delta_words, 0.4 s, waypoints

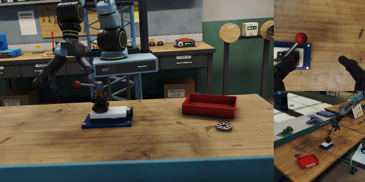R -268 249 944, -5 95 -32, -100 -4 4, 100, tips 0 -63 176, 30 123 159, 0 60 178, -30 123 159. Base. Camera 410, -2 29 96, 100 6 0

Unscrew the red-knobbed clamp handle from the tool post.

R right 78 up 1 near 20 tipaway 0 close 2t500503500i500503498m500500500r500503498 B500500500
